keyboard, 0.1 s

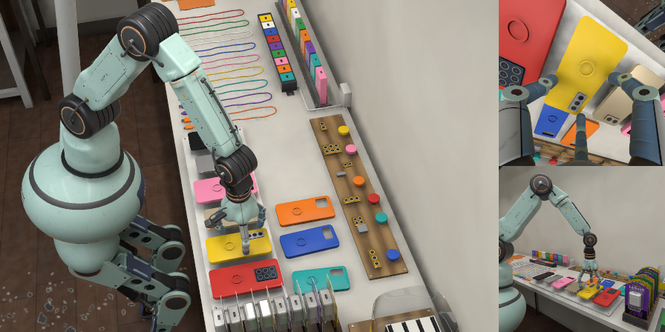R -96 1387 1112, -1 100 0, -18 -1 98, 89, tips 0 -49 147, 47 26 149, -48 26 149. Base. Camera 1458, -4 72 70, 100 6 0

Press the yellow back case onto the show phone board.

> d20 r2 w4 z26 thumb 0 -7 0 index 4 2 0 middle -2 2 0
